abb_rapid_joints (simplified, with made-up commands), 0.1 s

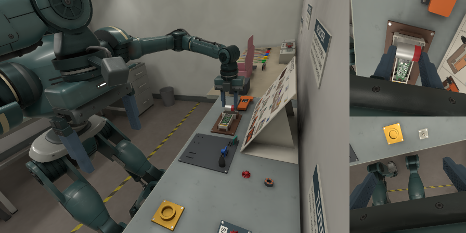R joints 108 45 -88 115 -72 98 -109, 385 -160 267, 0 0 -100, 0 -100 0, 110. L joints 79 70 -90 97 85 -81 117, 444 394 68, -1 0 -100, 100 0 -1, 39. Torso joints 258. Base. Camera 633 -327 445, -49 73 -48, 87 47 -16
T_ROB_R: MoveAbsJ [108.5,45.1,-87.9,114.6,-71.7,98.1,-108.8], v10, fine, tool0;
T_ROB_R: g_MoveTo 110.0;
T_ROB_L: MoveAbsJ [79.1,69.6,-89.9,96.8,85.1,-80.7,117.3], v10, fine, tool0;
T_ROB_L: g_MoveTo 38.5;
Set_torso [257.9];
Set_base [0.0,0.0,0.0];

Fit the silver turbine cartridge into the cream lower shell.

T_ROB_L: MoveAbsJ [78.9,69.7,-90.0,97.0,85.0,-80.5,117.5], v10, fine, tool0;
T_ROB_L: g_MoveTo 32.7;
Set_base [0.1,0.1,0.0];
